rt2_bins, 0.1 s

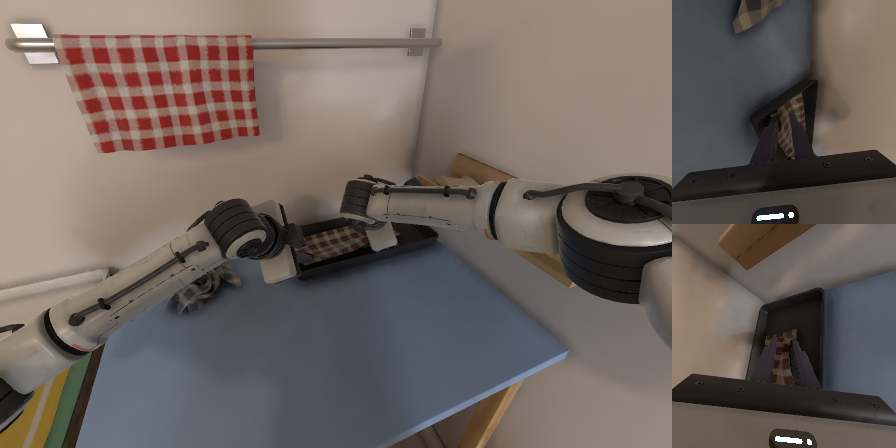R 756 -118 43, 70 -30 -64, -71 -29 -64, 26. L 661 70 45, 70 -22 -68, 71 29 64, 22. Base. Head 0 32. Camera 159 0 427, 85 0 -53, 0 -100 0

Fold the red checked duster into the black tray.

0 128 128 129 128 128 128 204 129 128 129 128 128 128 211 128 128 128 128 128
